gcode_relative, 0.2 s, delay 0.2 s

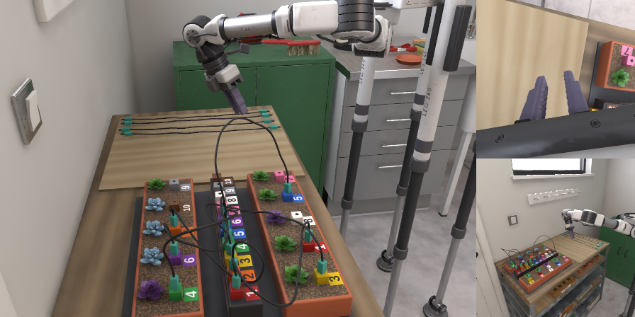R 680 56 168, -39 21 -90, -12 96 27, 24. Base. Camera 1076 1047 609, -32 -81 -48, -93 37 -1

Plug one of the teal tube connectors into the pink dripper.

G91 G1 X-26.6 Y-34.6 Z-16.5 A-3.0 B5.3 C-3.8 S23.7
